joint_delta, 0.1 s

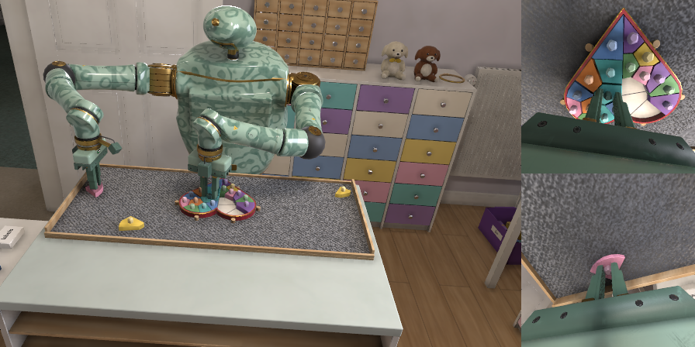R joints 120 69 -108 111 128 -104 -13, 469 -359 39, 0 0 -100, 100 -7 0, 13. L joints 93 6 -74 89 127 -131 -68, 484 -27 42, 0 0 -100, 28 96 0, 20. Torso joints 235. Base. Camera 1533 108 734, -86 1 -51, -3 100 6

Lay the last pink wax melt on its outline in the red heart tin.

R536486506498549459546496 L535514498512542495511500 B500500500
